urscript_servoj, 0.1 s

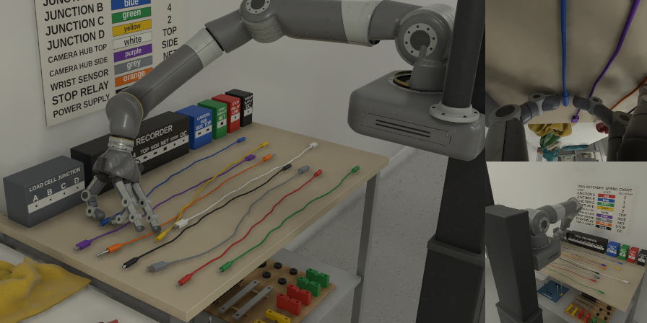R joints -2 87 44 61 -40 48 -167, 648 391 6, -10 42 -90, -99 -7 8, 20, tips 0 -22 156, 30 125 156, 0 21 160, -30 124 157. Torso joints 945. Base. Camera -388 1323 761, 52 -76 -40, -82 -58 3
servoj([-0.0380, 1.5105, 0.7597, 1.0629, -0.7035, 0.8356, -2.9085])
rq_move(221)
set_thumb([0.000, -0.022, 0.156])
set_index([0.030, 0.125, 0.156])
set_middle([0.000, 0.021, 0.160])
set_ring([-0.030, 0.124, 0.157])
set_torso([0.945])
set_base([0.000, 0.000, 0.0000])

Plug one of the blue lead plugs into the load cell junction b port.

servoj([-0.0394, 1.5186, 0.7574, 1.0600, -0.7038, 0.8325, -2.9083])
rq_move(235)
set_thumb([0.000, -0.019, 0.158])
set_index([0.030, 0.125, 0.157])
set_middle([0.000, 0.017, 0.160])
set_base([0.000, 0.000, 0.0002])
